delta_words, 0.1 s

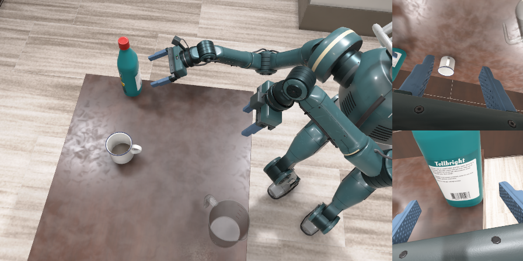R -126 1097 843, -91 40 -12, -13 0 99, 110. L 162 870 506, -42 90 5, -11 0 -99, 64. Camera 1197, 2 88 48, 100 -3 0

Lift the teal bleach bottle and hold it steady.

R left 24 down 4 near 3 L right 0
